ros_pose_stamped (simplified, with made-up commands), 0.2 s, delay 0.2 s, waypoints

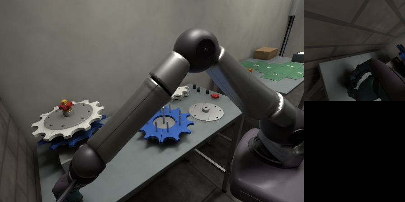R 506 468 878, 0 0 -100, 93 36 0, 15, tips 15 32 124, 24 62 125, 6 62 125, -10 40 64, -21 39 58. Base. Camera 112 516 1374, 57 -67 -48, -79 -61 -8
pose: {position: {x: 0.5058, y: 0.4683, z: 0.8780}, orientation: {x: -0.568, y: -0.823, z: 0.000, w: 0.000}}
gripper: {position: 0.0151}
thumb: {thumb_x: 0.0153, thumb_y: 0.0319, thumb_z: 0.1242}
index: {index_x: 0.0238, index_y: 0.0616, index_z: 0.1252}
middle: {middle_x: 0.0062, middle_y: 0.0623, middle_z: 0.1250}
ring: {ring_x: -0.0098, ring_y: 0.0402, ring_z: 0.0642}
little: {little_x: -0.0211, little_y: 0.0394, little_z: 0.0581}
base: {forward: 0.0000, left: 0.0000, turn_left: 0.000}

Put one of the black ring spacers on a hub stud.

pose: {position: {x: 0.5058, y: 0.4683, z: 0.8980}, orientation: {x: -0.572, y: -0.820, z: 0.001, w: 0.002}}
gripper: {position: 0.0001}
thumb: {thumb_x: 0.0162, thumb_y: 0.0478, thumb_z: 0.1185}
index: {index_x: 0.0228, index_y: 0.0526, index_z: 0.1232}
middle: {middle_x: 0.0063, middle_y: 0.0533, middle_z: 0.1220}
ring: {ring_x: -0.0098, ring_y: 0.0402, ring_z: 0.0612}
little: {little_x: -0.0201, little_y: 0.0394, little_z: 0.0551}
base: {forward: -0.0006, left: -0.0004, turn_left: 0.000}
